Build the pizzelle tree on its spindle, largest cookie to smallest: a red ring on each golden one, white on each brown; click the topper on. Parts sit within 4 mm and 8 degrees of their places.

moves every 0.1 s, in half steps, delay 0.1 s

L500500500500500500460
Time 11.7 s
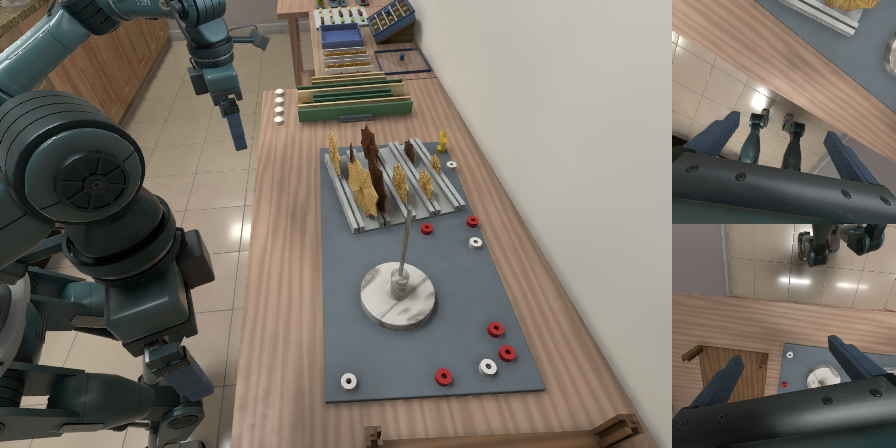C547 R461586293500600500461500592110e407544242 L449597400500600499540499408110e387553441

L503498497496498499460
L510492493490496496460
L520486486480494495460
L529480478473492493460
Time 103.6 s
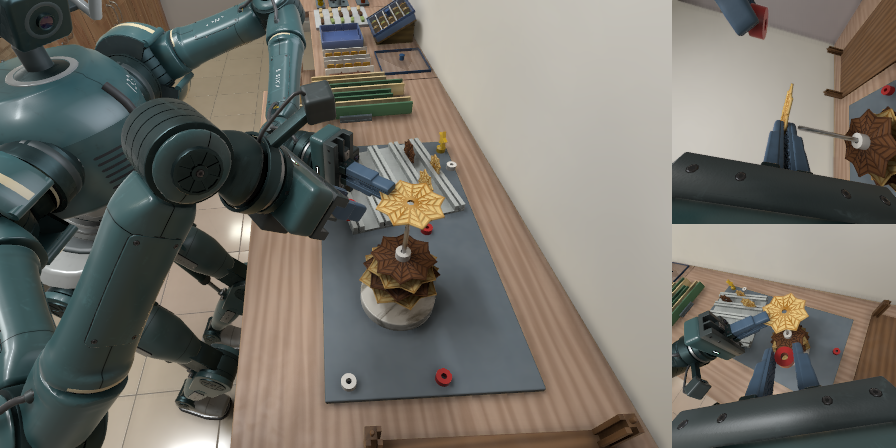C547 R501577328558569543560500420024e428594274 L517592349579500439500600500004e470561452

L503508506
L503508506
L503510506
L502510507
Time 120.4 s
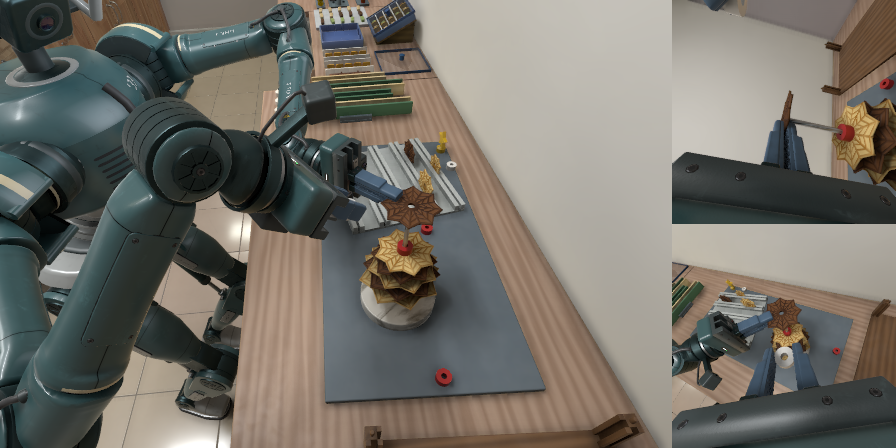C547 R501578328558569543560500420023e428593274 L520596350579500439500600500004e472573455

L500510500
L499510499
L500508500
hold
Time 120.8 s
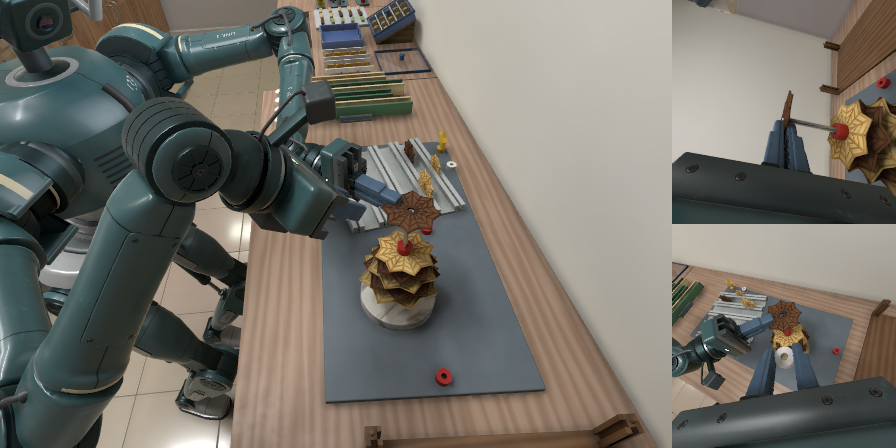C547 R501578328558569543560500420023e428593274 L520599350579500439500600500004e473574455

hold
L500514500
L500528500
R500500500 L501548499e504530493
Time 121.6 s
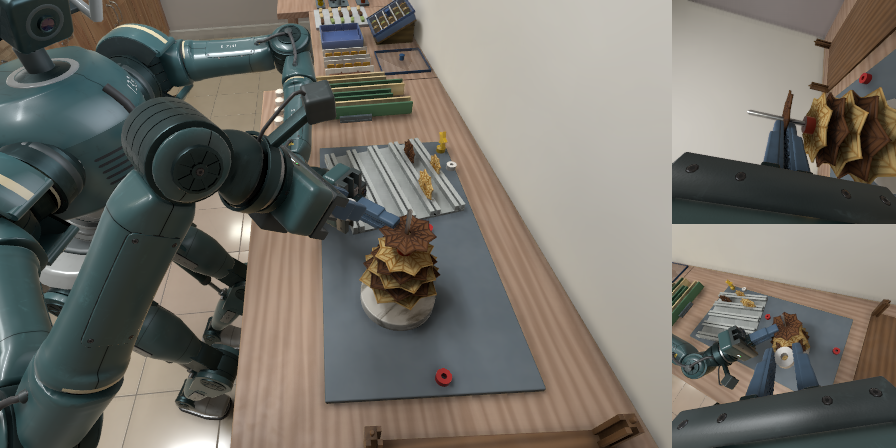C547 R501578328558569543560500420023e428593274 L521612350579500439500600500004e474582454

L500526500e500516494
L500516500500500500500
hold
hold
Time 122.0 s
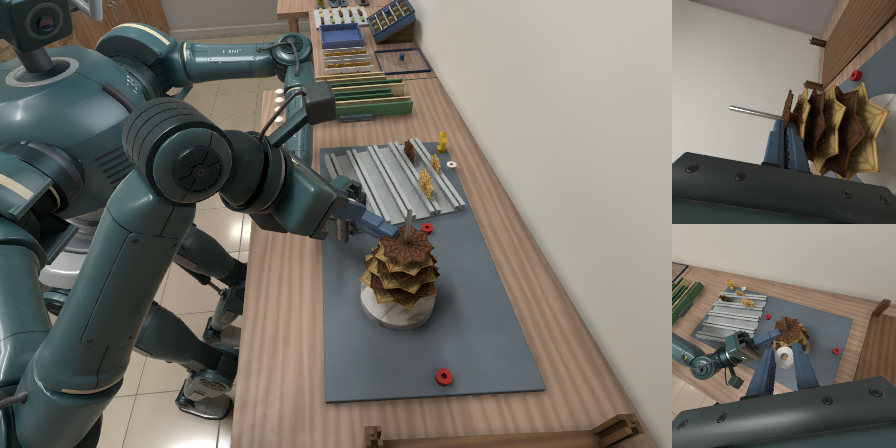C547 R501578328558569543560500420023e428593274 L521617350579500439500600500004e474587453

hold
R510504510 L500500500500500500507
R523510519 L497500503
R539520532501500499500 L485500513
R553526540 L471500524
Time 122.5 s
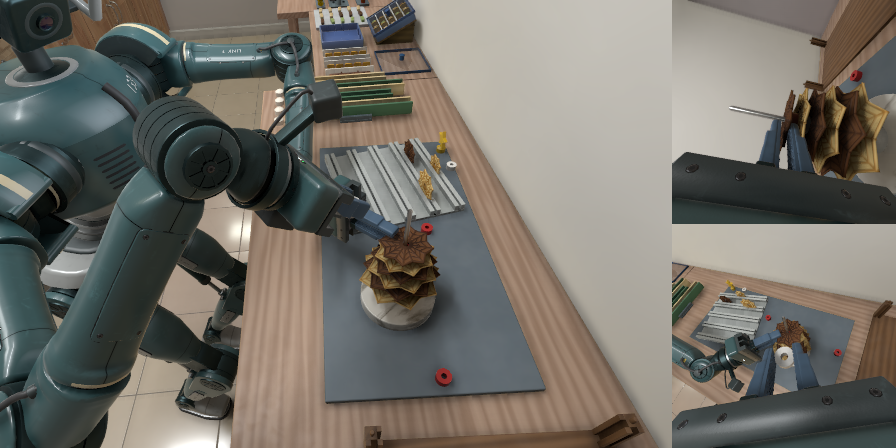C547 R504578330557570543560500420023e429593275 L520617350579500439500600500011e474587453

R561532549 L464500529
R567532551500500500500 L465500527
R566530550 L478500517
R559526543
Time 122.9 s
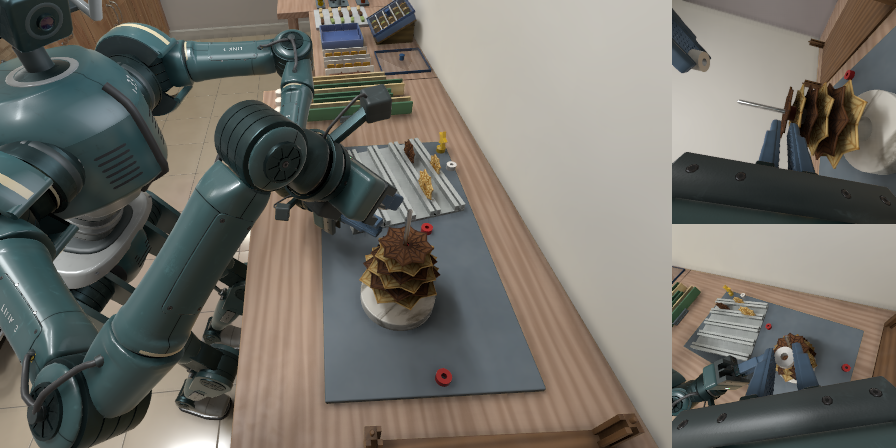C547 R516585340558569544560501420023e437595283 L514617356579500439500600500011e473587458

R537528528499500499500
R516530510
R504520501
R500506500500500500500
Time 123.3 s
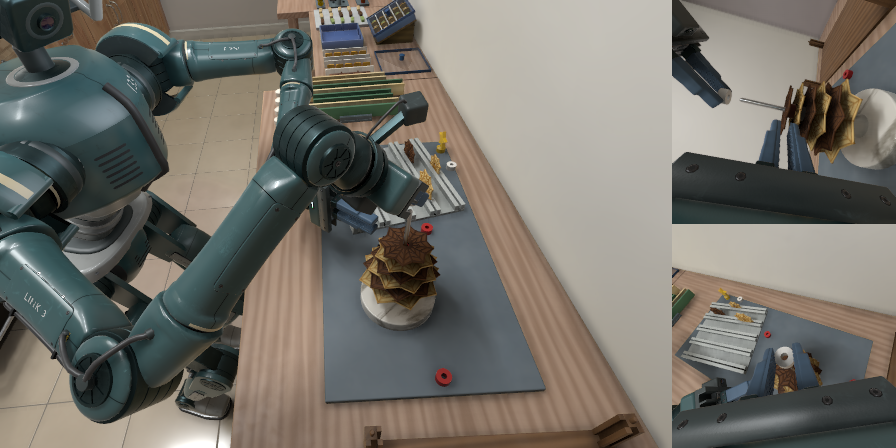C547 R524591346558569543560500420023e442596289 L513617357579500439500600500011e473587459

hold
hold
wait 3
L499502499
hold
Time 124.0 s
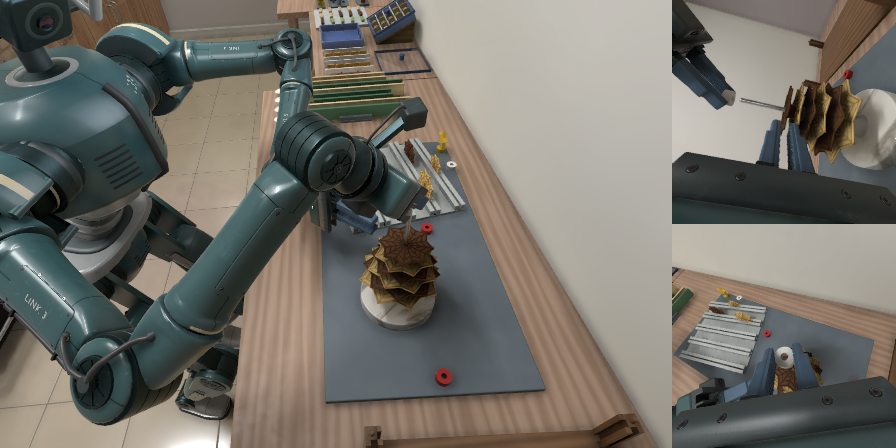C547 R524592346557569543560500420023e442596288 L513617357579500439500600500011e473587459

hold
hold
R501502499
R501506499
R501510499
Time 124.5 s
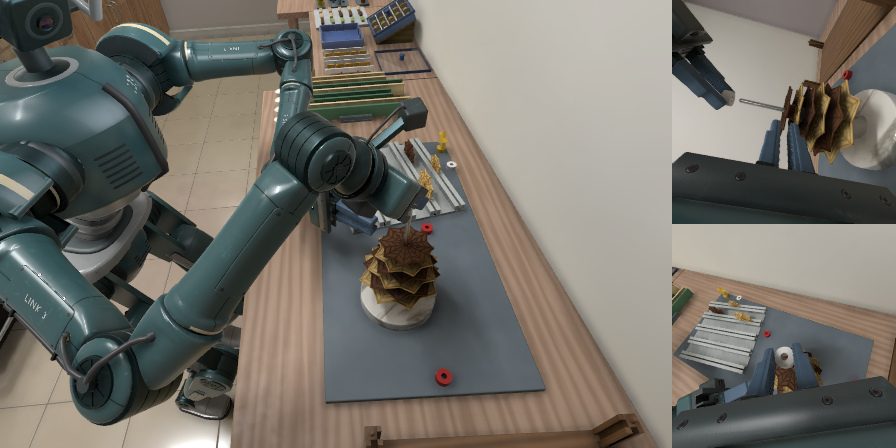C547 R525592346558569543560500420023e442596288 L512617356579500439500600500011e473587459

R500512500
R500512500
R500510500
R500510500
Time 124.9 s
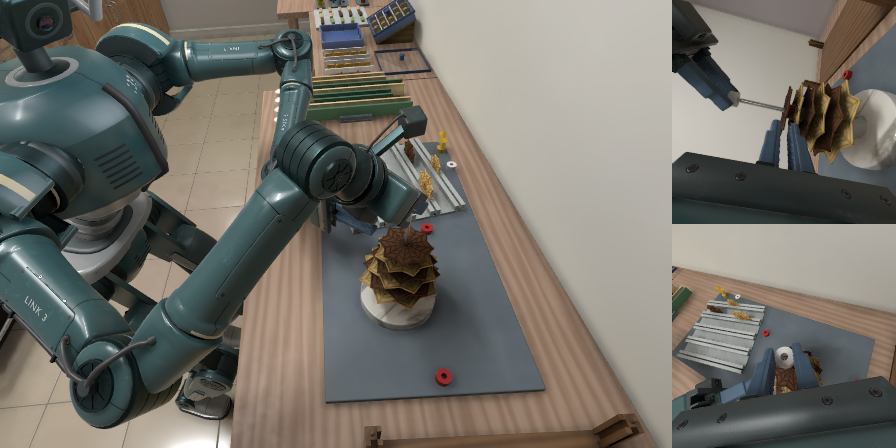C547 R525594345558569543560500420023e441598288 L512617356579500439500600500011e473587459

R500510500
R500508500
R500504500
hold
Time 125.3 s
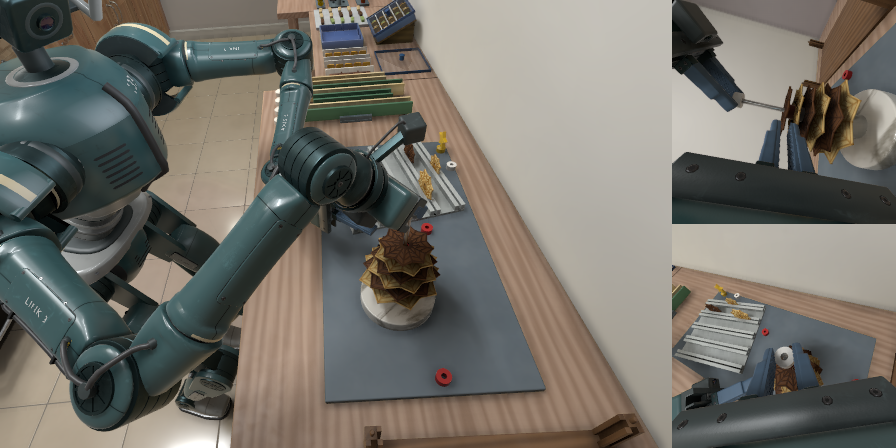C547 R525596345558569543560500420023e441599288 L512617356579500439500600500011e473587459

hold
R500520500
R500542500
R500564500 L500500500
R500570500
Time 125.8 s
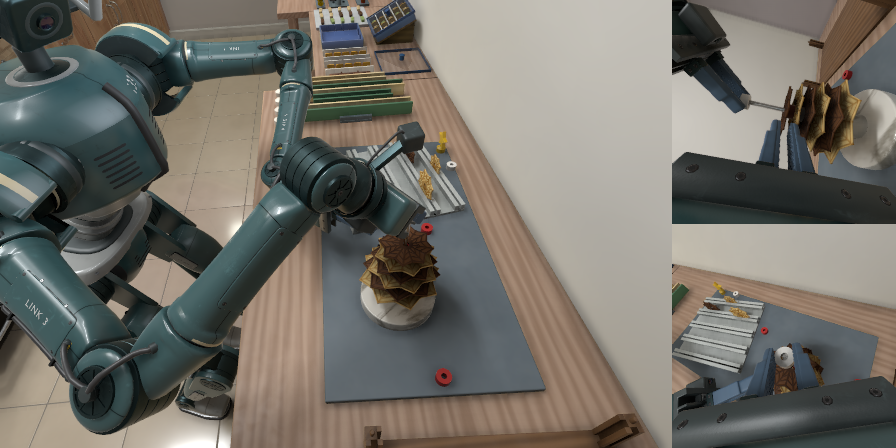C547 R525600346557569543560500420023e440601287 L512617356579500439500600500011e473587459

R500560500
R500540500
R500518500
R499508499
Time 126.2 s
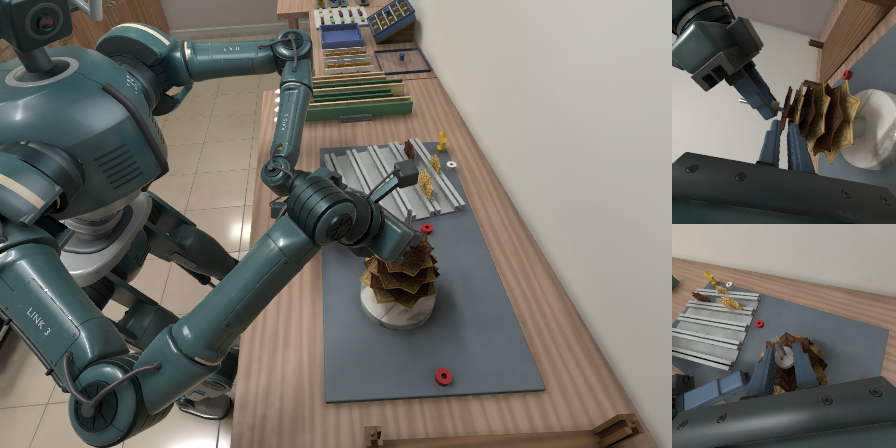C547 R525613346558569543560500420023e437608286 L512617356579500439500600500011e473587459

hold
hold
R500498500500500500512 L506500508500500506514
R499498499e501500501 L510502518500498514500e497484514
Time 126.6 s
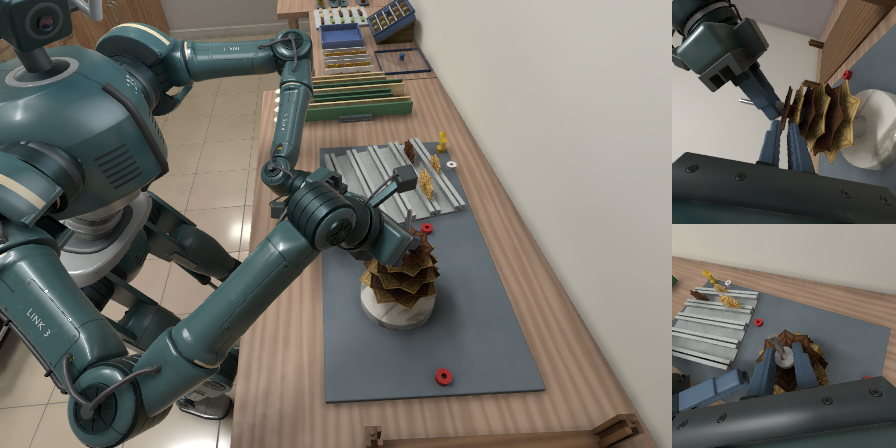C547 R525613345558569543560500420023e436608286 L512617356579500439500600500011e473587459

R489492492e494502494 L516502529500494523500e496474524
R476482482 L520504536499492530500e493470533
R457464469 L523504542499492535500
R449448470499500504500 L525504544499492538500
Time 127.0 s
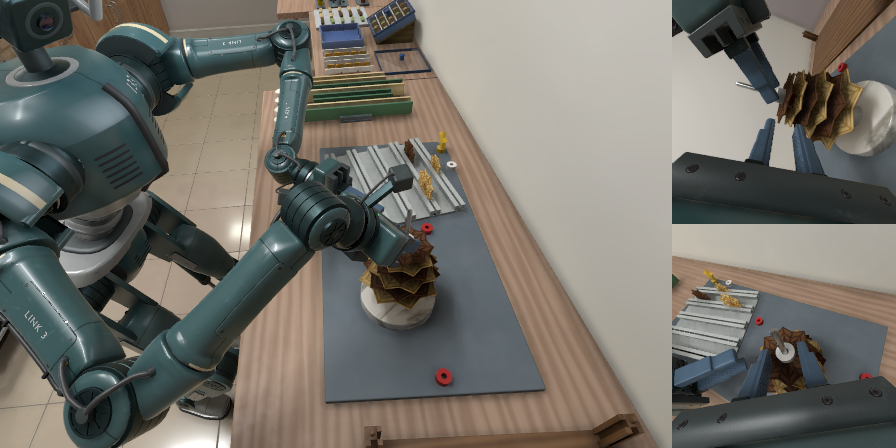C547 R522611343558569543560500420035e435608284 L516618362580512442485599500025e472583464

R456428491496502507500 L523502545499492538500
R473416519493504510500 L523504545499492538500
R496422550490504513500 L525506546499492538500
R514442569487504516500 L525508546501492537500e483452523
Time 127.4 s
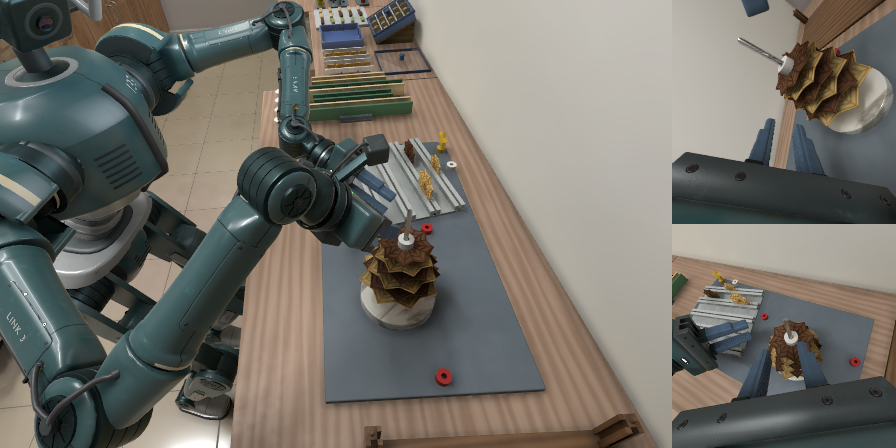C547 R513595343555574540559500419035e439597284 L521619373577536447456590497025e469573473

R528484580487506516500 L525508546501492537500
R535522582490506513500 L525506549499492538500
R538554576492504511500 L525508549499492538500
R536570566494504509500 L526508551499492538500
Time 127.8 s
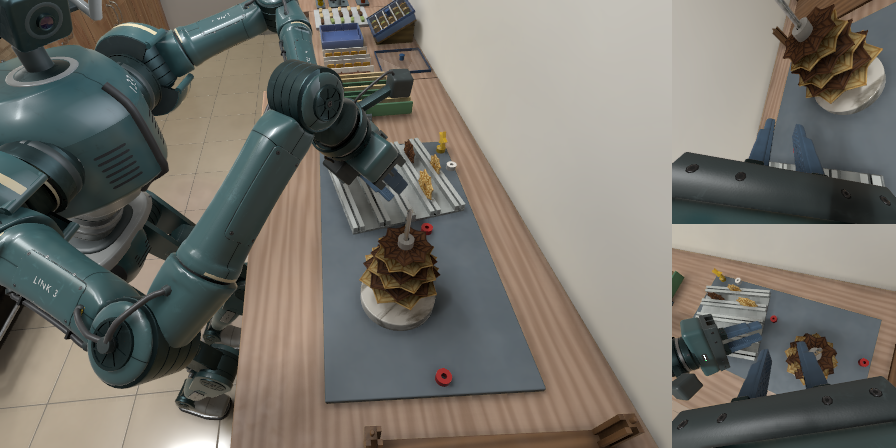C547 R518592357548581533556500417035e448590297 L526620381569553450436577494025e466566476

R533580558496502507500 L528508552499490538500e486464503
R533586552497502506500 L530506552499490538500e493494510
R533588549496502504500 L529510553499490538500e500520517
R535590548496502504500 L528512555499492538500
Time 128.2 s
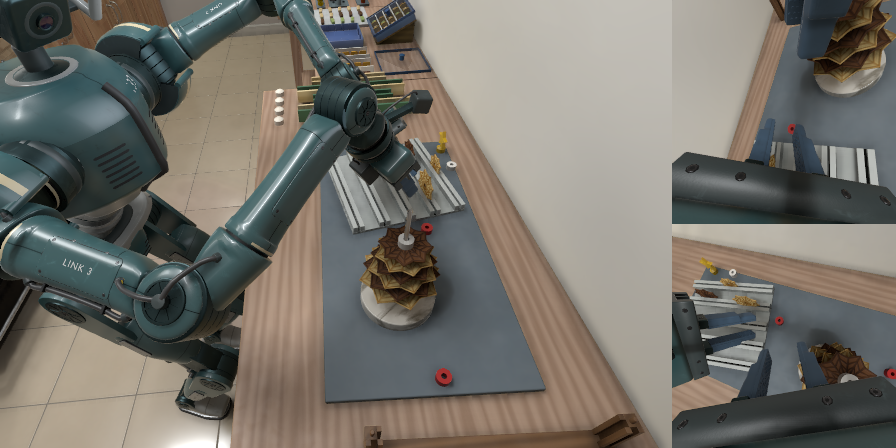C547 R526608370543585529554501416035e453594308 L532621392555570454419557488025e463559478

R536590543 L528512555499492538500
R536590538499502501500 L528512555501492540500
R537588533 L529514553501492540500
R536580529499500501500 L529514553501492537500
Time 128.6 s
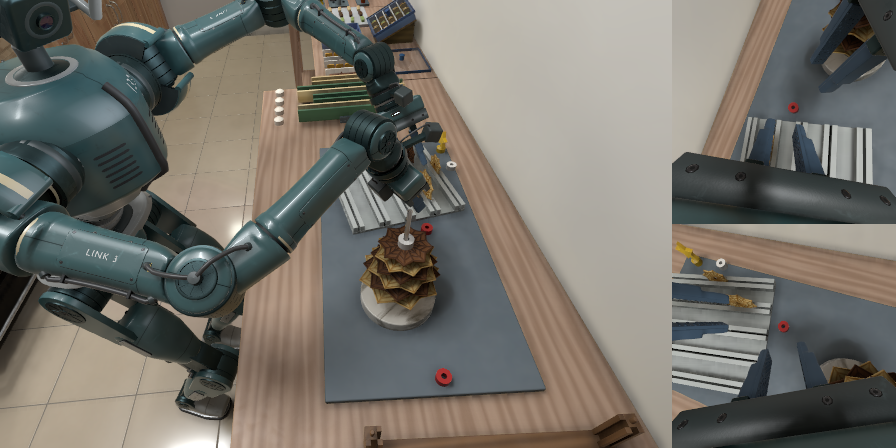C547 R535630380541587526553500415035e456601322 L538624405533584457406528482025e465568479

R530562521 L528518555499492535500
R520542514 L528520552499492533500
R510522507 L520528536499494524500
L512530520500498514500
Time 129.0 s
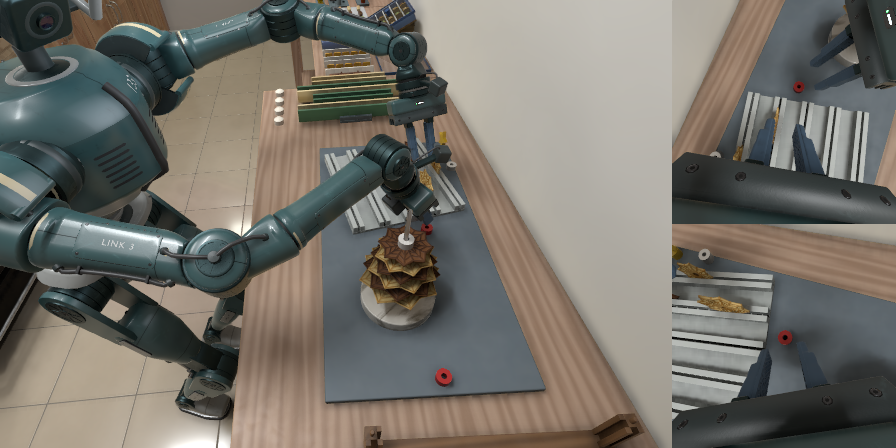C547 R540641384541588526553500415035e456603328 L543627415516589457403506477025e468573474

L504522510
L501508504
hold
L501498501500498500500
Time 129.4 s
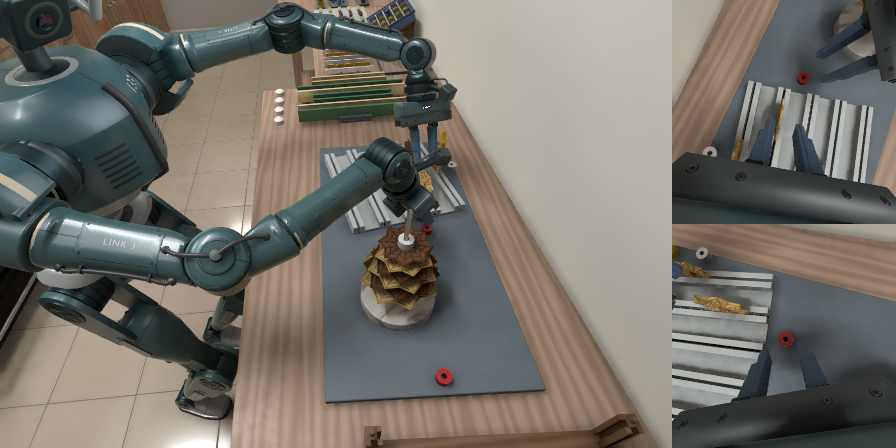C547 R540642384541588526553500415035e456603329 L544632418510590457403500477025e470577471

hold
R503502500 L500502500
R507514504 L501512501e500498497
R513526507 L503522503
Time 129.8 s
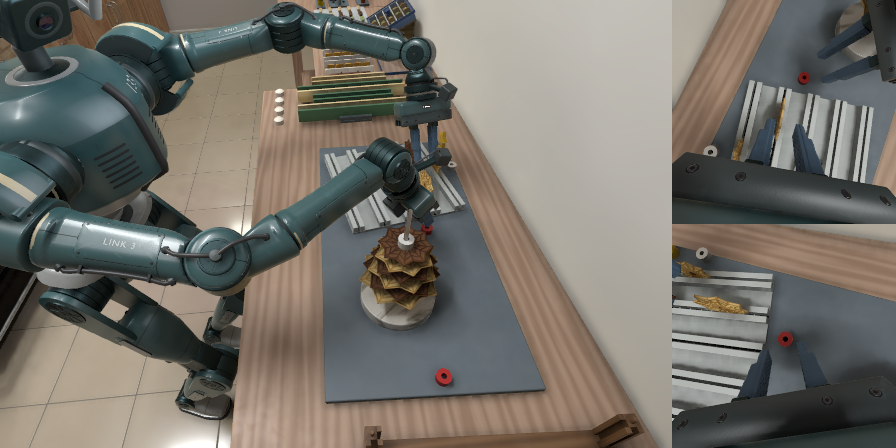C547 R541643384541588526553500415035e456603329 L545632418511590457403500476025e470577471

R519540512 L504532501
R523544514 L503540500
R520542514 L500538500
R516534510 L500528500
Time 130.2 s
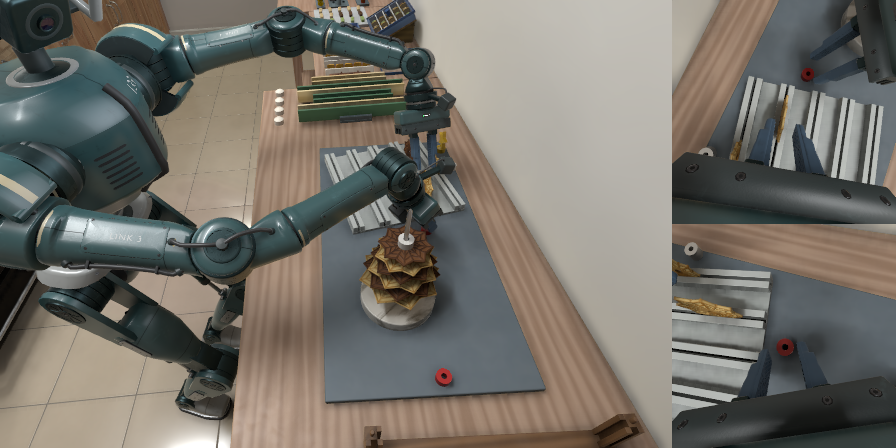C547 R544650386541588526553500415035e456604336 L545638418510590457403500476025e470579470

R509518506 L500514500
hold
hold
R500500500500500500487 L500500500500500500482
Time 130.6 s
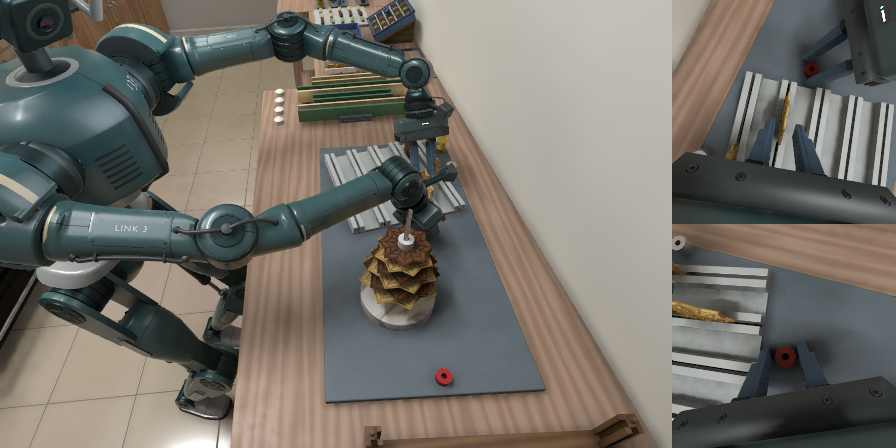C547 R546654387541588526553500415035e456604341 L545641418511590457403500476025e471581470

hold
R500500500
hold
R500500500500500500495
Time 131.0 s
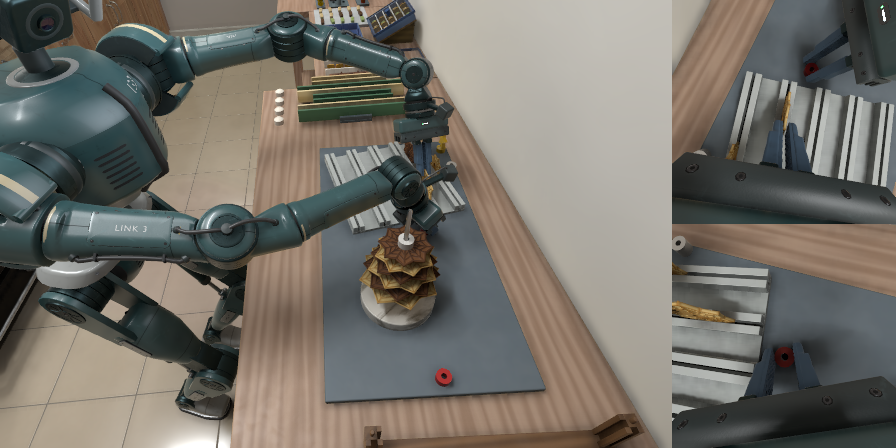C547 R546654387541588526553500415025e456604341 L545642418511590457403500476004e471581470

R500500500
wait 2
R493484496 L500482500
R484466490 L499462496501500499500
R473440479 L496444482500502489500
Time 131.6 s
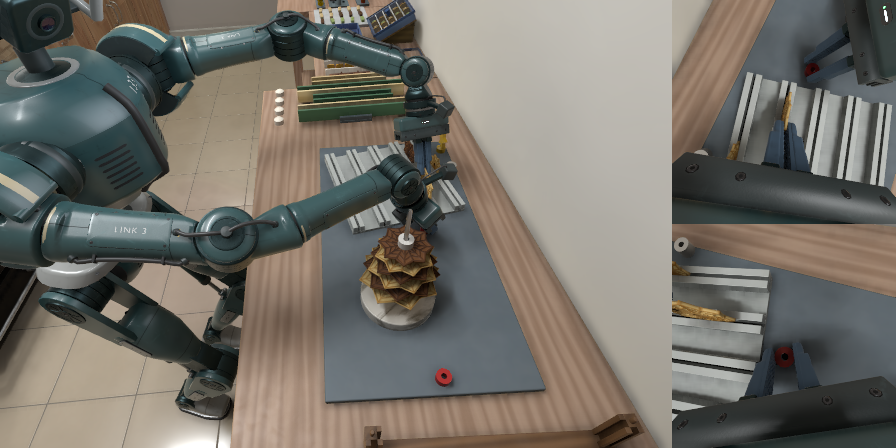C547 R545652387541588526553500415024e456604340 L545639418511590457403500476004e471581470

R463424475 L491438466501506479500e483454526
R457412469501500499500 L488444455501508470500e483450526
R453408468 L487454445501508465500
R454408464e491482438 L486464442499508463500
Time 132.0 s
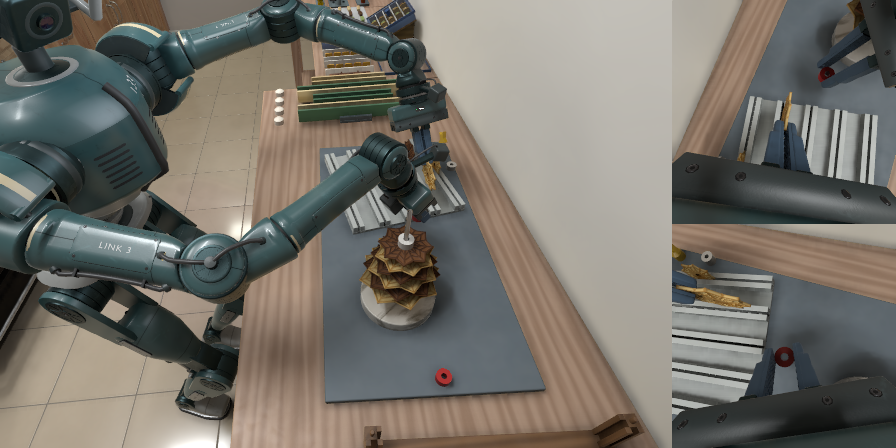C547 R536634380542587526553500415024e455601321 L543627409527586457404520480004e467570475

R453408462501498499500e491482444 L485464441499508463500
R451412458503498497500 L485464444501508465500
R451414453504498496500 L484462442501508465500
R451420447507496493500 L484464442499508463500
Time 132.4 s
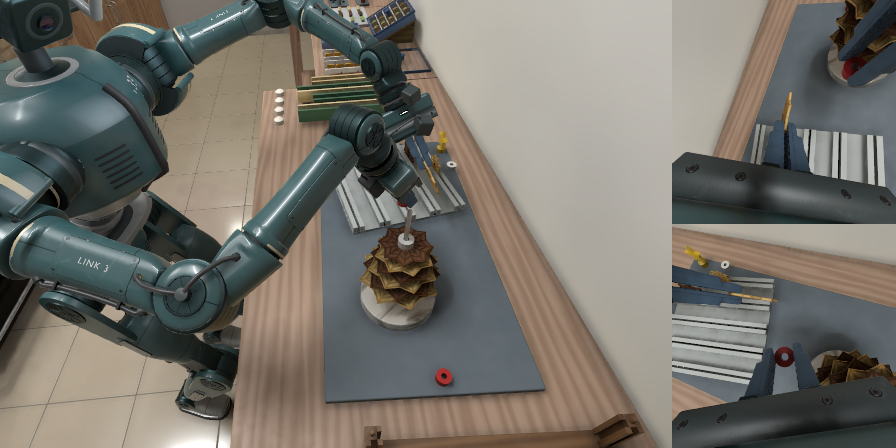C547 R527617373544586528554500416024e454599312 L541620399544578456410542485004e465565476

R451426438508496491500 L481464442499508463500
R451432430508496489500 L481464442501510465500
R454434427508496489500 L479462444501510465500
R457438424508496489500 L479464444501508465500
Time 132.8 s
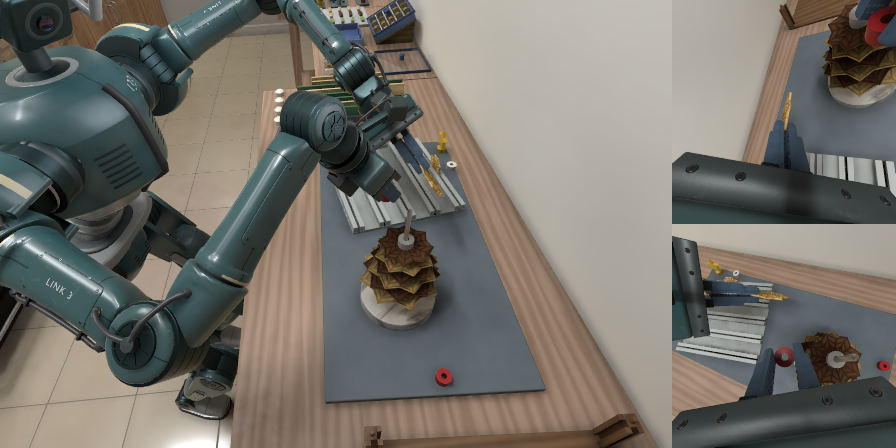C547 R517602360549580533556500417024e447596297 L537612387560565453424564491004e464557473

R458438423508496491500 L478464445501508465500e505498483
R461440420508496491500 L478462445499508463500e510510484
R464440420507496490500 L479460447501508462500
R468442421506496491500 L477462447501508462500
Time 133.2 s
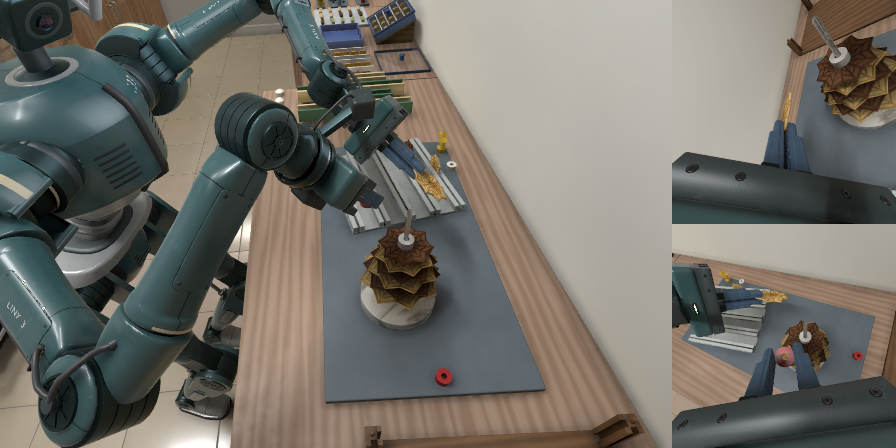C547 R507587342555574540559500419024e435594280 L532604374573545448445584496004e465556468

R471446427506496491500 L477460447499508463500
R477458441 L475462448499508463500
R485472458503498497500 L474460449501508462500
R493484479 L474462449501508462500e511512469
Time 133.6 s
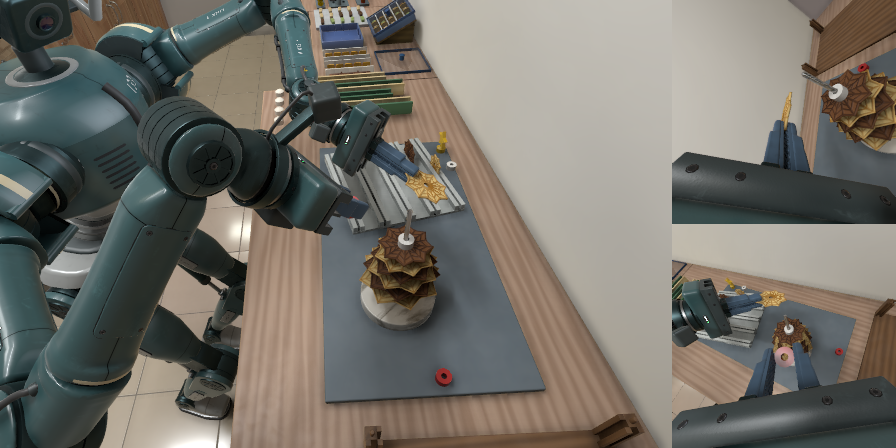C547 R502579330557570543560500420024e429593274 L527596364579527445466594498004e467560465

R498496493501500499500 L474466449499508463500e511512466
L474478449501508465500e512520462
L475492454501508467500e512526464
L484512468500506477500e511530472
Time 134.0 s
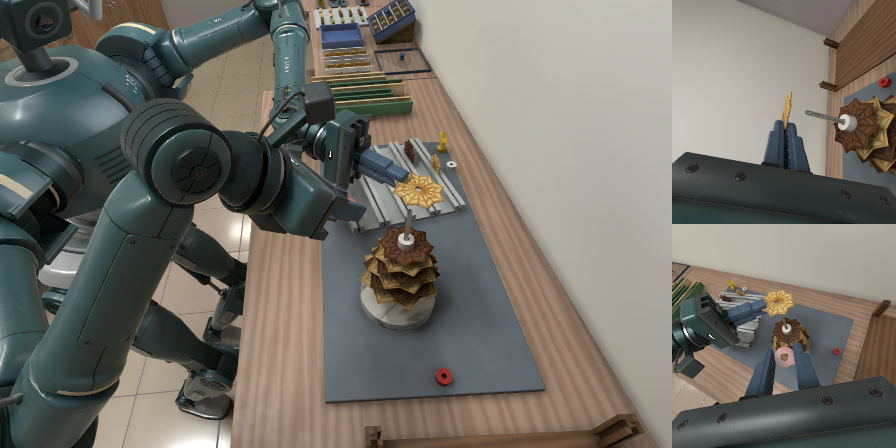C547 R501578328558569544560500420024e427592273 L522590353580507440492600500004e470563458

L491526483500502489500
L497522494
L500508500499500499500
hold
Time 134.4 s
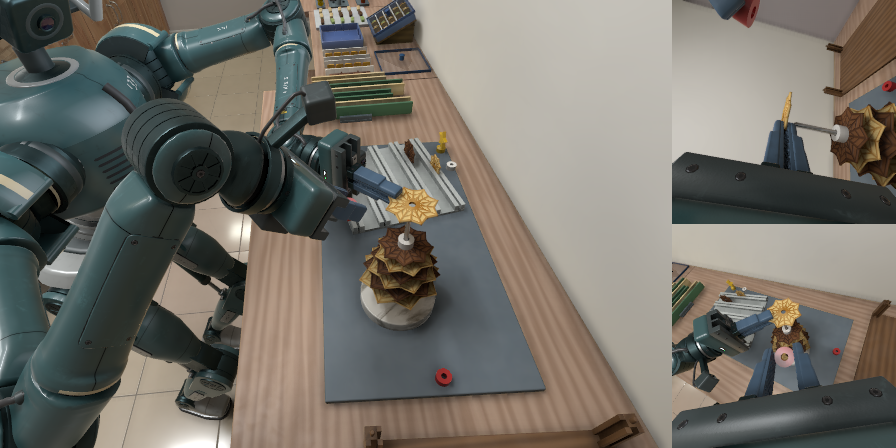C547 R501577328558569544560500420024e427592273 L520594350579500439500600500004e472568454

hold
hold
L500502500
L500504503
L500508506
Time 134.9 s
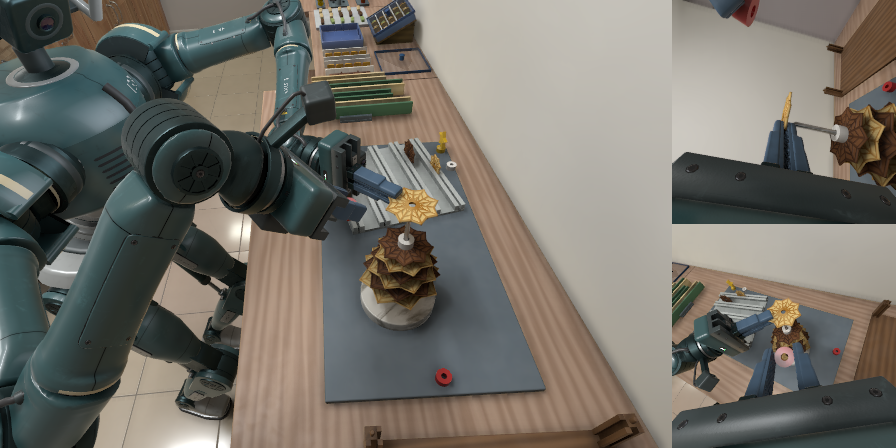C547 R501577328558569544560500420024e427592273 L520594350579500439500600500004e472569454

L500510508
L502512507
L501512504
L499512501
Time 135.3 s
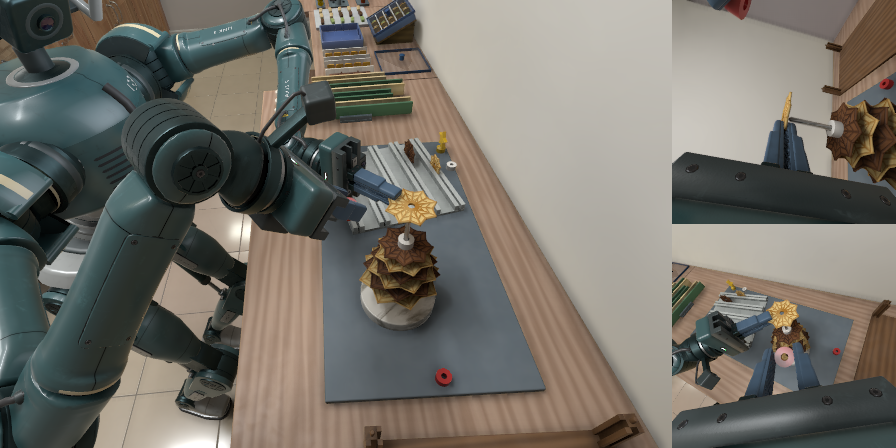C547 R501577328558569544560500420024e427592273 L520596351579500439500600500004e472570455

L500512500
L500510500
L500506500
hold
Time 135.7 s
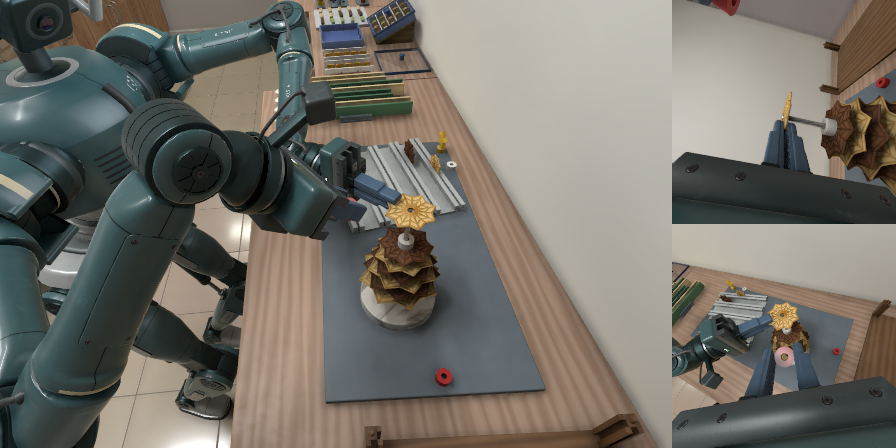C547 R501578328558569544560500420024e427592273 L520599351579500439500600500004e472572455

hold
hold
L500516500
L500534500e504520493
L500552500e506530491
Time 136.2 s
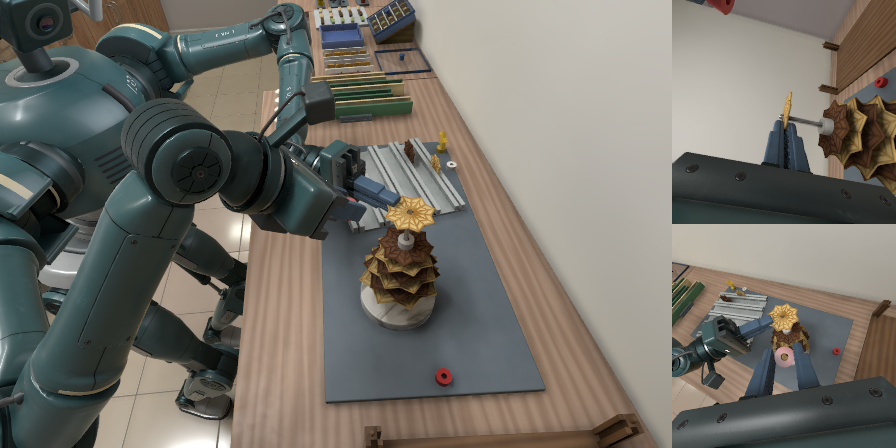C547 R501577328558569544560500420024e427592273 L520601351579500439500600500004e472573455

R500500500 L501556499e506536491
L500550500e504532493
L500532500
L500516500
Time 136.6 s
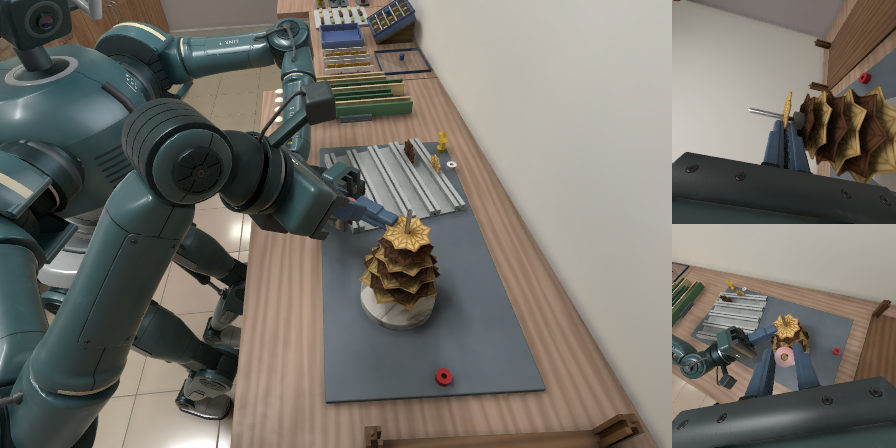C547 R502577328558569544560500420024e427592273 L520611351579500438500600500004e473579453

hold
hold
hold
R509506508496500504500 L500498500500500500506
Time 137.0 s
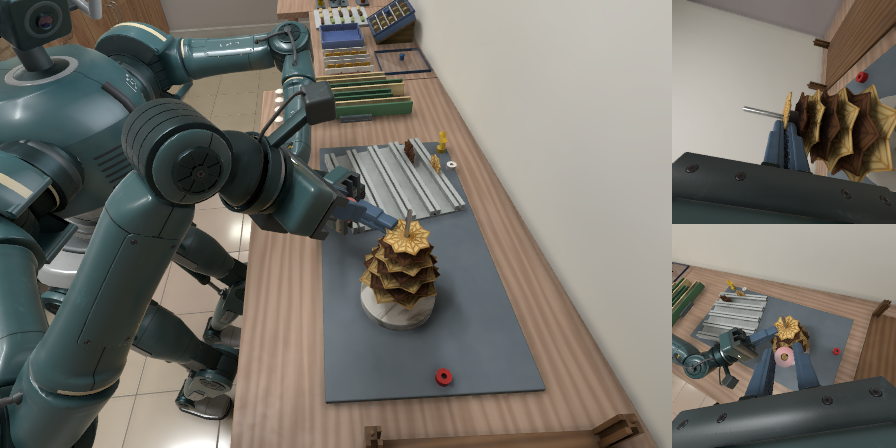C547 R501577328558569544560500420024e427592273 L520612351579500439500600500004e474581453

R521514518492500511500 L499498501
R540526533485500519500 L490500510
R554532542481500523500 L479500519
R563538547481500523500 L472500523
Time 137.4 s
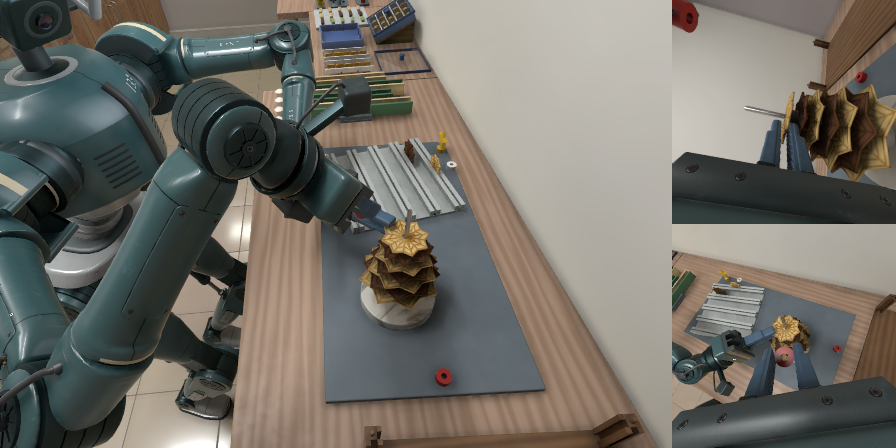C547 R507581333550578538560500420024e433590278 L519612352579500439500600500009e473581454

R563540544482500521500 L472500523
R547542529489500514500 L482502513
R527538515494500506500
R509524503499502501500 L499500499
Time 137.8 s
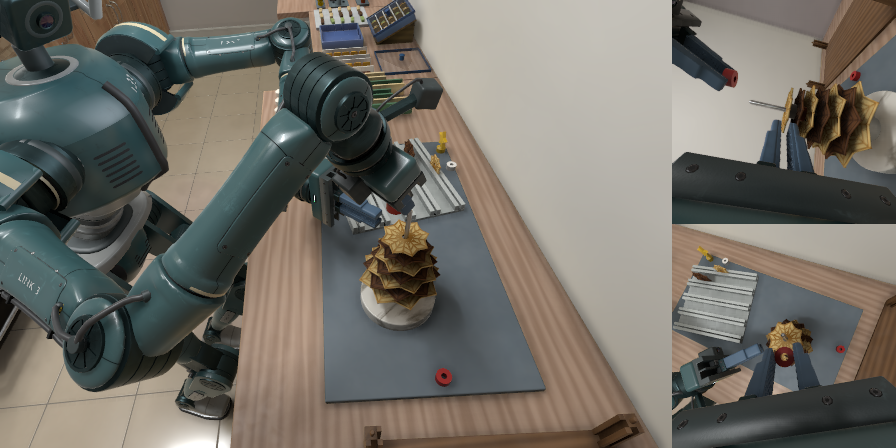C547 R519590341539587530561500420024e445585292 L514612356579500439500600500009e473581458

hold
hold
hold
R501500501
R504500504
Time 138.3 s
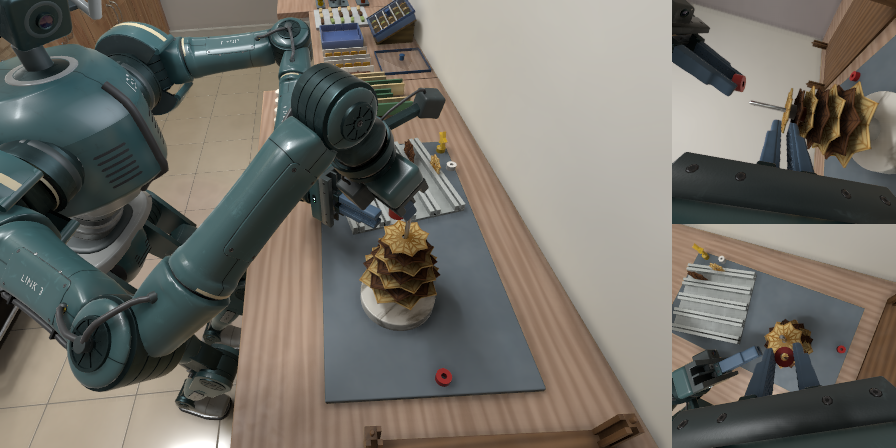C547 R519592341539588529560500420024e445586292 L514612356579500439500600500009e473581458

R507502507
R510502507
R510502507
R509502508
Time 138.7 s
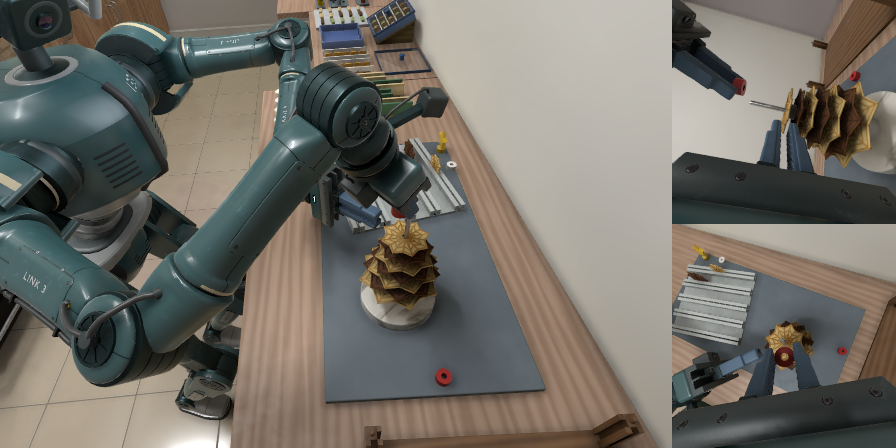C547 R521592342539587529560500420024e447585294 L514612356579500439500600500009e473581458

R507502510
R509502508
R509502506
R509502506
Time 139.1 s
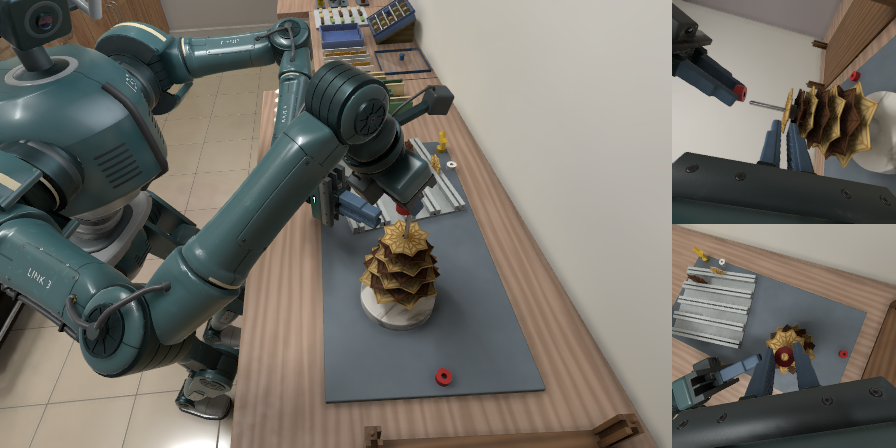C547 R522592344539587529560500420024e447585295 L514612356579500439500600500009e473581458

R509502508
R509504508
R507506507
R503510503
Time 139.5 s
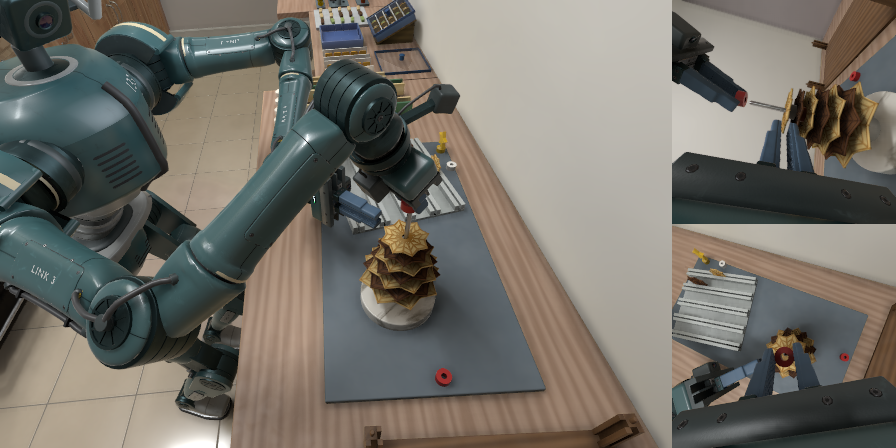C547 R524593345539587529560500420024e449585297 L514612356579500439500600500009e473581458

R501512501
R500512500
R500510500
hold
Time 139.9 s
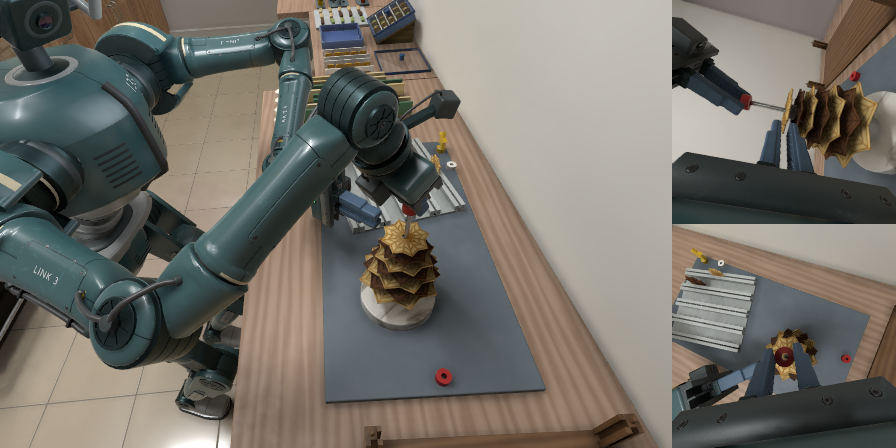C547 R525595346539587529560500420024e448586297 L514612356579500439500600500009e473581458

R500504500
hold
hold
R500514500
